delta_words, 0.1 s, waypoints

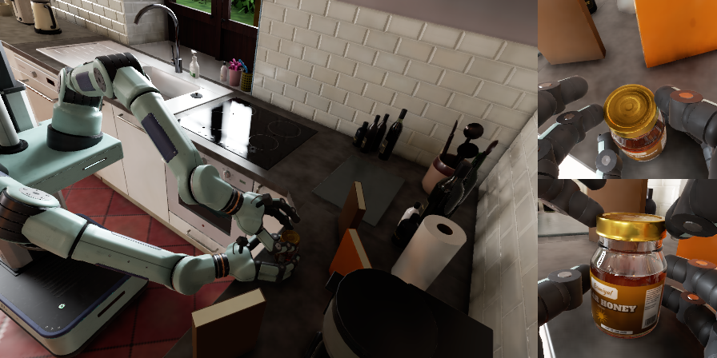R 144 650 538, 91 5 40, 40 0 -92, 55, tips 0 -40 176, 15 38 178, -15 38 178. L 142 582 539, 84 53 6, -4 16 -99, 53, tips 0 36 176, 15 -45 178, -15 -33 181. Camera 1508, 9 60 80, 99 -15 0

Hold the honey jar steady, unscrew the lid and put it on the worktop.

R left 1 near 1 tipaway 0 close 15t500529491i500477494m500477494 L near 1 ccw 13 close 15t500489497i500500500m500514497
